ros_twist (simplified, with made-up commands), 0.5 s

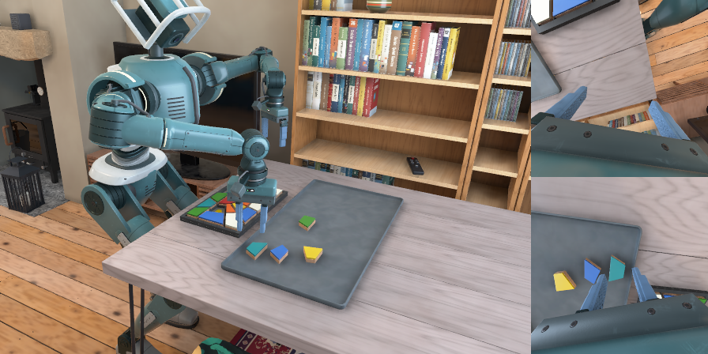R 479 -292 88, -1 0 -100, -96 -26 1, 45. L 317 261 125, 0 -1 -100, -80 60 -1, 109. Base. Camera 863 -1158 621, -34 85 -39, 92 38 2

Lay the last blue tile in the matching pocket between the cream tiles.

right_twist: {linear: {x: 0.107, y: 0.036, z: -0.058}, angular: {x: 0.00, y: 0.00, z: -0.65}}
right_gripper: {position: 0.045}
left_twist: {linear: {x: -0.106, y: 0.194, z: -0.001}, angular: {x: 0.00, y: 0.00, z: 0.00}}
left_gripper: {position: 0.109}
cmd_vel: {linear: {x: 0.000, y: 0.000}, angular: {z: 0.000}}
